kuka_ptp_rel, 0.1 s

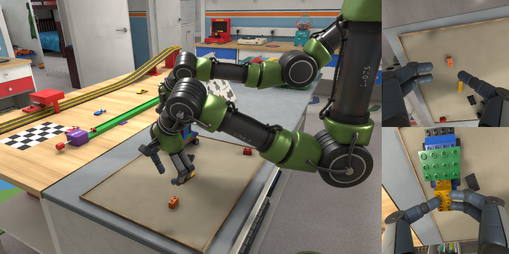R joints -38 39 58 -25 -64 -142, 639 164 119, 3 -1 -100, -100 -8 -3, 15, tips 0 -17 130, 12 15 131, -12 15 131. L joints 36 -8 125 23 -84 147, 403 401 120, 0 0 -100, 100 -3 0, 42, tips 0 30 130, 12 -29 131, -12 -29 131. Torso joints 616. Base. Camera -46 802 533, 62 -67 -41, -74 -67 -3

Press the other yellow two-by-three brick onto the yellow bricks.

R: PTP_REL {A1 0.00, A2 0.02, A3 -0.19, A4 -0.03, A5 0.16, A6 0.08}
R: GRIP(0.0)
L: GRIP(41.8)
